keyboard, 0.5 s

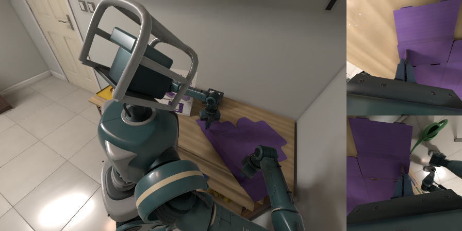R 353 718 327, -5 100 8, -74 1 -67, 2. L 227 722 624, 1 100 -8, 100 0 5, 2. Base. Camera 776, 2 71 71, 100 -3 0

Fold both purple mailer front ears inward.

R> d12 w37 k1 q49 l3 z3 L> d34 s17 i3 e49 l1 z2
